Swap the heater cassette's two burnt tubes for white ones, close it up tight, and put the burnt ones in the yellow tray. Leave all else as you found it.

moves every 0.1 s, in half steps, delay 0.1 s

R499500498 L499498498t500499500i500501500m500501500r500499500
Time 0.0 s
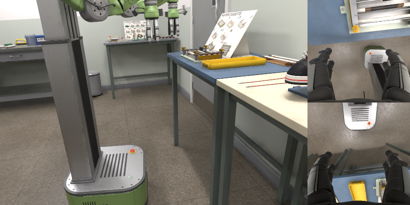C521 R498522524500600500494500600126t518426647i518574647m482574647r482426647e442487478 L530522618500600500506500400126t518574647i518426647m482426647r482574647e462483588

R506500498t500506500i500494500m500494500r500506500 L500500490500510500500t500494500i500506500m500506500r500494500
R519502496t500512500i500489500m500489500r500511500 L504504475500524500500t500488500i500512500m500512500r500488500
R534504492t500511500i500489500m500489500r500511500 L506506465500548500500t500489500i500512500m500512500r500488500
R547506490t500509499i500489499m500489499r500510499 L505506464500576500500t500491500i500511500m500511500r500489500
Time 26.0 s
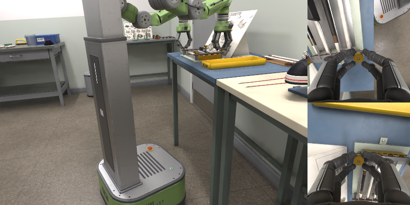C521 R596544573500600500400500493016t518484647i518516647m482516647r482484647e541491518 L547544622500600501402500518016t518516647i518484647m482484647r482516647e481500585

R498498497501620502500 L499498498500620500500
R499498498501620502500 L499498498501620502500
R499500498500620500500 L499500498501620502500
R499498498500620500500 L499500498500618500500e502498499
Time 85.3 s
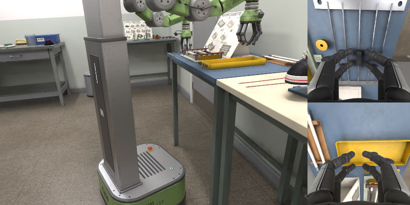C521 R615533527500600500402500481017t518484646i518516646m482517646r482483647e546492501 L555555664500600500481500598027t518521647i518479647m482479647r482522647e500497611

L500434487
L501426472
L509428446
L513446418
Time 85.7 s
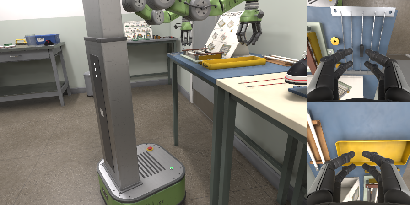C521 R615533527500600500402500481017t518484646i518516646m482517646r482483647e546492501 L556540658500600501481500598030t518523647i518477647m482477647r482523647e500495608

L516468398
L518488391
L519498388
L519500388
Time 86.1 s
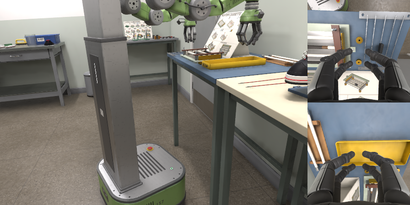C521 R615533527500600500402500481017t518484646i518516646m482517646r482483647e546492501 L560536636500600501481499598030t518523647i518477647m482477647r482523647e498496596

L517500387
L517500387
L519500388
L519500388
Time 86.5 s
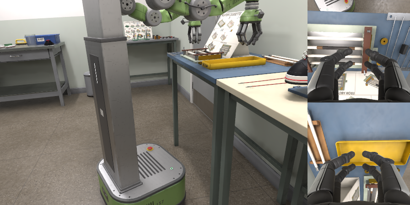C521 R615533527500600500402500481017t518484646i518516646m482517646r482483647e546492501 L565536612500600501481499598030t518523647i518477647m482477647r482523647e495497586

Re503502500 L517500387e497486460
L517500390
L517500390
L515502391
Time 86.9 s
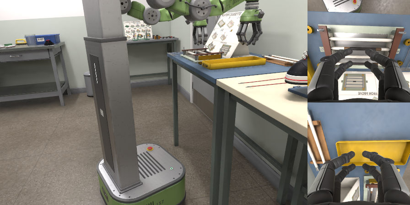C521 R615533527500600500402500481017t518484646i518516646m482517646r482483647e546492501 L569536589500600501481499598030t518523647i518477647m482477647r482523647e495494577

L516502398
L514506412
L509514438
L504520465
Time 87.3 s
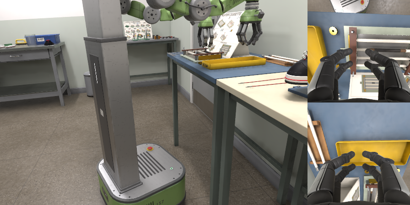C521 R615533527500600500402500481017t518484646i518516646m482517646r482483647e546492501 L572538570500600501481499598030t518523647i518477647m482477647r482523647e497494571

L499514486
hold
hold
hold
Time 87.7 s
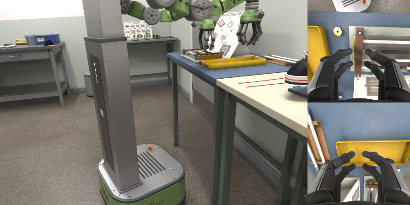C521 R615533527500600500402500481017t518484646i518516646m482517646r482483647e546492501 L572540568500600500481500598030t518523647i518477647m482477647r482523647e497495571

L498518501500502500500
L498536501
L498538501
L498528501500500497500t500497500i500503500m500503500r500497500
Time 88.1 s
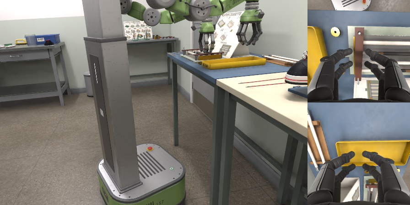C521 R615533527500600500402500481017t518484646i518516646m482517646r482483647e546492501 L572546568499600500482500598030t518523647i518477647m482477647r482523647e497497571

L498518501t500495500i500505500m500505500r500494500
L496510501t500495500i500505500m500505500
Lt500495500i500505500m500505500r500494500
Lt500495500i500505500m500506500r500494500
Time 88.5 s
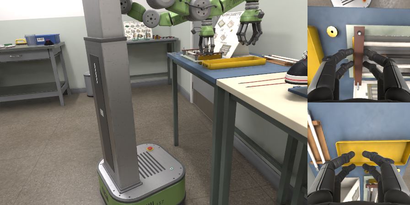C521 R615533527500600500402500481017t518484646i518516646m482517646r482483647e546492501 L572549568500600500482500598021t518518647i518481647m482481647r482518647e496498571

Lt500499500i500506500r500497500
Lt500496498i500507497m500507497r500494497
Lt500489495i500516493m500516493r500484493
Lt500483493i500524489m500524489r500476489
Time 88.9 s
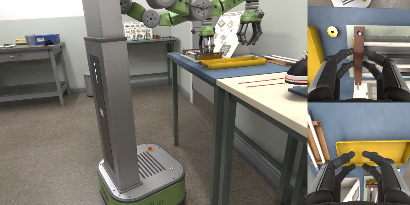C521 R615533527500600500402500481017t518484646i518516646m482517646r482483647e546492501 L572549568501600500482500598018t518516646i518483646m482483647r482516647e496498571

Lt500483492i500524489m500525488r500475488
hold
L498500501
L498496501t500484493
L498490501
L498480501
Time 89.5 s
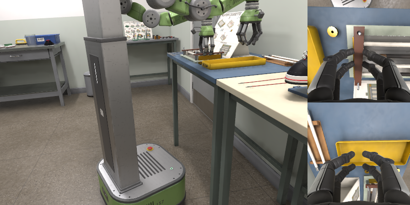C521 R615533527500600500402500481017t518484646i518516646m482517646r482483647e546492501 L572549568500600500482500598016t518515646i518483646m482483646r482515646e496498571

L498470501
L496466501
L494466502
L490464517500494500500
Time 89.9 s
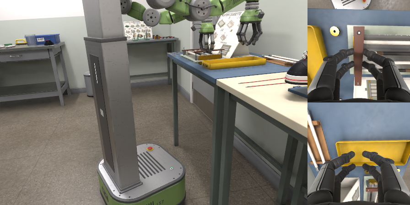C521 R615533527500600500402500481017t518484646i518516646m482517646r482483647e546492501 L572543568501600500482500598016t518515646i518483646m482483646r482515646e496496571

L486464538500486500500
L475474566498474501500
L466486591498460501500e482502529
L461494604500452500500
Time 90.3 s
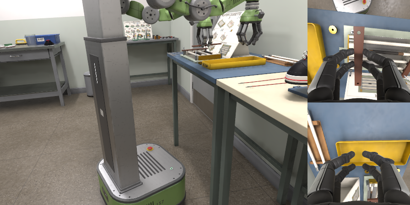C521 R615533527500600500402500481017t518484646i518516646m482517646r482483647e546493501 L569537579501600500468500595016t518515646i518483646m482483646r482515646e493494575

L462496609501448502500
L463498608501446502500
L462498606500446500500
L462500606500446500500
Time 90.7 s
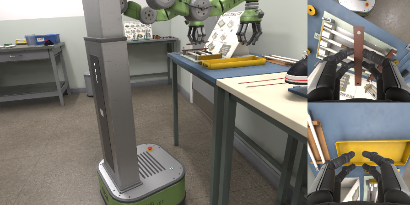C521 R615533527500600500402500481017t518484646i518516646m482517646r482483647e546493501 L561536602500600500434501575016t518515646i518483646m482483646r482515646e489493582

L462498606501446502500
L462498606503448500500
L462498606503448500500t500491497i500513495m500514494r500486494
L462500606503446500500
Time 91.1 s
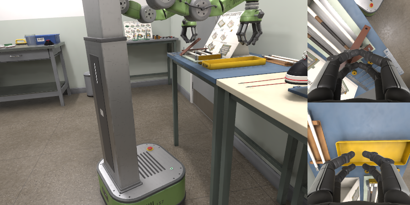C521 R615533527500600500402500481017t518484646i518516646m482517646r482483647e546493501 L553536625500600499410501544000t518506642i518495642m482494642r482505642e488491589

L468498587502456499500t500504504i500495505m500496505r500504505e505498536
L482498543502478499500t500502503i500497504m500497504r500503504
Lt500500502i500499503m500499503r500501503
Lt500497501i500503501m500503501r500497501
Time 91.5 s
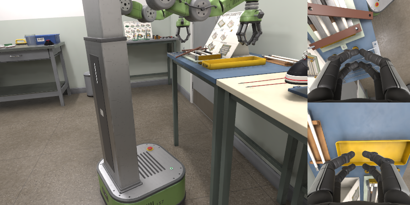C521 R615533527500600500402500482017t518484646i518516646m482517646r482483647e546493501 L548536640501600500402501520001t518509646i518492646m482491646r482508646e488491594

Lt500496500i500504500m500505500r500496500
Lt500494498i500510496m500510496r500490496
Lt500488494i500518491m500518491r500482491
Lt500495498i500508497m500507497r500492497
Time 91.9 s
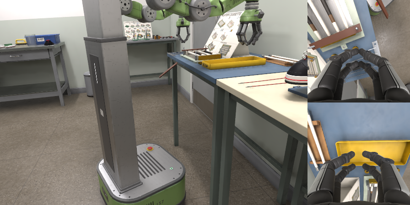C521 R615533527500600500402500481017t518484646i518516646m482517646r482483647e546493501 L548536639500600500402500520000t518506647i518494647m482494647r482506647e488491594

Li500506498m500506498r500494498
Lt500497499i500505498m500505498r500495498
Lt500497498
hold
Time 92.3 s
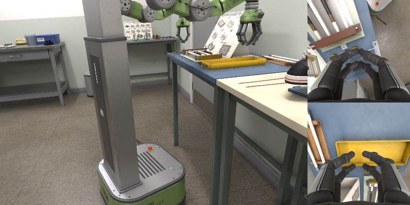C521 R615533527500600500402500481017t518484646i518516646m482517646r482483647e546493501 L548536639501600500402500520000t518506647i518494647m482493647r482506647e488491594

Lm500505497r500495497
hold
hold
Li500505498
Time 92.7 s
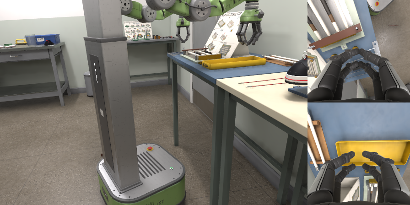C521 R615533527500600500402500481017t518484646i518516646m482517646r482483647e546493501 L548536639500600500402500520000t518507646i518494647m482493646r482506646e488491594

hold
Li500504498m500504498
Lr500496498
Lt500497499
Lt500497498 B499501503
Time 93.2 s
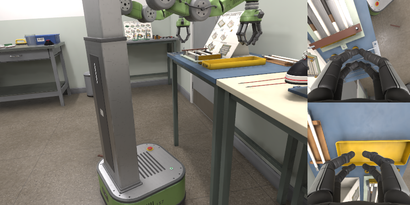C521 R615533527500600500402500481017t518484646i518516646m482517646r482483647e546493501 L548536639500600500402500520000t518507646i518494647m482493646r482506646e488491594

B498503510
Li500504498 B497505519
Lt500498499 B495507528
B493510536
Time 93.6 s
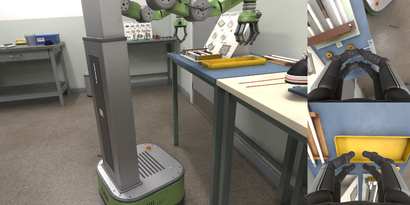C521 R613533535500600500403500476017t518484646i518516646m482517646r482483647e545493506 L540536644500600501401500515000t518507646i518494646m482493646r482506646e482491596

B491512545
B489513552
Lm500504498 B487515559
B487517565
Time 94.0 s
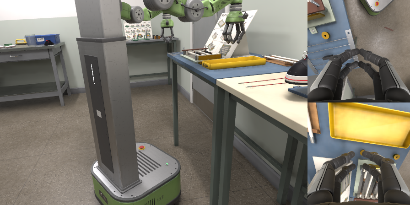C521 R601533560500600500408500462017t518484646i518516646m482517646r482483647e539493520 L513536656500600500400500500000t518507646i518494646m482493646r482506646e463491599

B486518570
B485519575
B483520579
Lr500497498 B483521581
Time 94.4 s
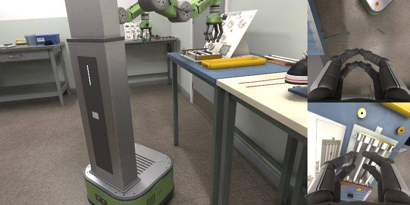C521 R579533592500600500418500442017t518484646i518516646m482517646r482483647e527493539 L472536667500600500403500478000t518507646i518494646m482493646r482506646e435491600

B483521582
Lm500503498 B483521583
Li500503498 B483521582
B483520580
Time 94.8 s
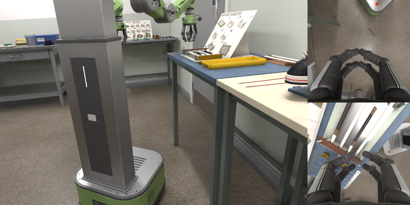C521 R547533620500600500435500424017t518484646i518516646m482517646r482483647e509493557 L424536666500600501411501454000t518507646i518494646m482493646r482506646e405491593

B484520578
B485519575
B486518569
B486517564
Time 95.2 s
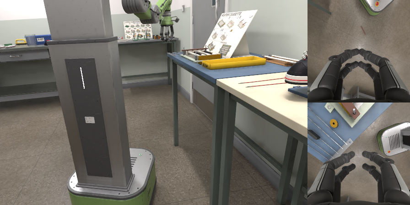C521 R512533639500600500453500411017t518484646i518516646m482517646r482483647e490493568 L382536656500600501423501436000t518507646i518494646m482493645r482506646e380491581

B488515558
B490513551
B491511544
B493509535
